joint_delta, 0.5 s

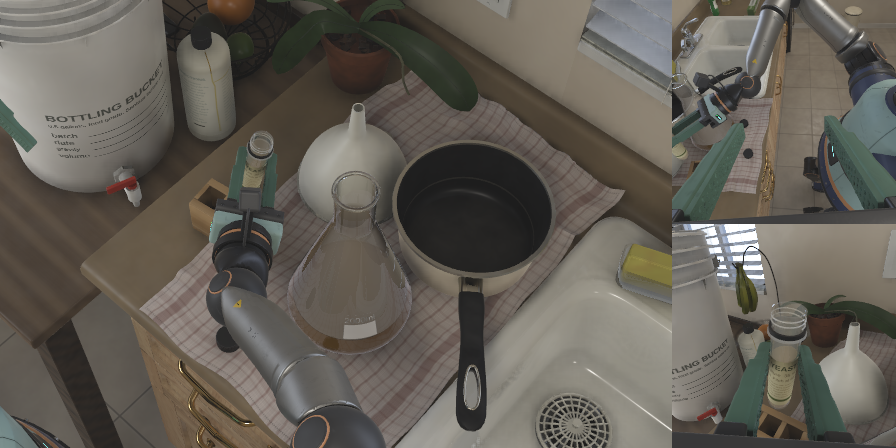R joints 127 23 -127 112 5 -35 -44, 553 41 233, 76 61 -21, 57 -79 -21, 26. L joints 106 52 -34 106 -43 90 5, 265 123 441, 8 -83 -56, -99 -12 4, 80. Torso joints 337. Camera 9 -544 1339, 41 34 -84, 66 -75 2

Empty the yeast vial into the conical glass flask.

R496617552546533493577474
